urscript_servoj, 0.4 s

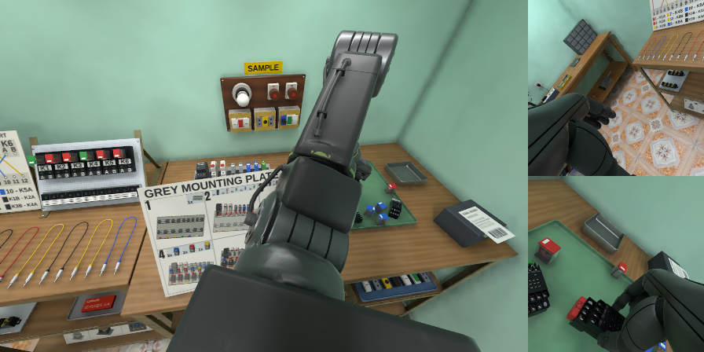R joints 20 120 -113 90 -77 33 -48, -107 -689 888, 0 -1 -100, -96 -27 0, 13, tips 12 21 105, 14 56 105, 5 37 55, -8 34 49, -18 34 45. L joints 140 61 -123 114 87 -68 52, 506 257 1161, 0 0 -100, -100 0 0, 81, tips 13 10 103, 18 -89 104, 3 -90 105, -11 -90 102, -24 -88 86. Torso joints 731. Base. Head -75 43. Camera 72 -81 1407, 19 -71 -68, -97 -26 0
servoj([0.3517, 2.0907, -1.9736, 1.5689, -1.3371, 0.5798, -0.8397]) # right
rq_move(213) # right
set_thumb([0.012, 0.021, 0.105]) # right
set_index([0.014, 0.056, 0.105]) # right
set_middle([0.005, 0.037, 0.055]) # right
set_ring([-0.008, 0.034, 0.049]) # right
set_little([-0.018, 0.034, 0.045]) # right
servoj([2.4478, 1.0569, -2.1448, 1.9924, 1.5226, -1.1870, 0.9121]) # left
rq_move(0) # left
set_thumb([0.013, 0.010, 0.103]) # left
set_index([0.018, -0.089, 0.104]) # left
set_middle([0.003, -0.090, 0.105]) # left
set_ring([-0.011, -0.090, 0.102]) # left
set_little([-0.024, -0.088, 0.086]) # left
set_torso([0.731])
set_base([0.000, 0.000, 0.0000])
set_head([-1.3089, 0.7510])

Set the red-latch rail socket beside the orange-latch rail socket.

servoj([0.3543, 2.1261, -1.7429, 1.4840, -1.0116, 1.0626, -0.6671]) # right
rq_move(255) # right
set_thumb([0.017, 0.052, 0.092]) # right
set_index([0.018, 0.028, 0.092]) # right
set_middle([0.005, 0.038, 0.052]) # right
set_ring([-0.008, 0.035, 0.048]) # right
set_little([-0.018, 0.035, 0.043]) # right
servoj([2.4468, 1.0581, -2.1457, 1.9941, 1.5210, -1.1855, 0.9131]) # left
set_torso([0.732])
